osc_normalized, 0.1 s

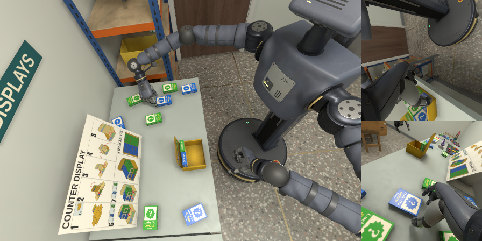R 582 -333 34, -25 6 -97, 24 97 0, 46, tips 15 5 124, 15 89 126, 6 44 74, -10 40 66, -21 39 59. L 384 178 70, 64 -29 -71, 69 63 36, 43, tips 15 -7 124, 15 -86 126, 6 -43 74, -10 -40 66, -22 -39 59. Base. Camera 595 310 829, -10 -49 -87, -92 37 -11

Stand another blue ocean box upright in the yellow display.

[-0.001, -0.001, -0.015, 0.000, 0.000, 0.000, 0.12, -0.006, -0.044, 0.000, -0.002, 0.046, 0.000, 0.000, 0.000, 0.019, 0.000, -0.006, 0.012, 0.000, 0.000, 0.013, 0.000, 0.000, 0.000, 0.000, 0.000, 0.000, 0.11, 0.000, 0.000, 0.000, 0.000, 0.000, 0.000, 0.000, 0.000, 0.000, 0.000, 0.000, 0.000, 0.000, 0.000, 0.000, 0.000, 0.000, 0.000]
